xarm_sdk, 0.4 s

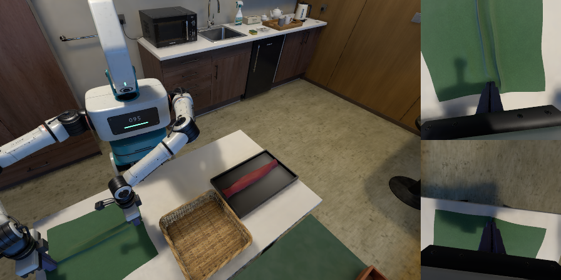R 466 -422 796, 0 0 -100, -99 -13 0, 2. L 428 -115 795, 0 -1 -100, -99 -13 0, 2. Base. Camera 903 -22 1651, -64 33 -69, 43 90 3
right.set_servo_cartesian([466.3, -421.9, 795.8, -179.8, -0.1, -82.7])
right.set_gripper_position(13)
left.set_servo_cartesian([428.4, -114.6, 794.6, -179.9, -0.3, -82.6])
left.set_gripper_position(11)
base.move(0.0, 0.0, 0.0)

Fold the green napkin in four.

right.set_servo_cartesian([467.1, -421.9, 836.1, -179.8, -0.1, -82.7])
right.set_gripper_position(3)
left.set_servo_cartesian([428.4, -113.8, 835.8, -179.9, -0.1, -82.6])
left.set_gripper_position(0)
base.move(-0.2, 0.0, 0.0)
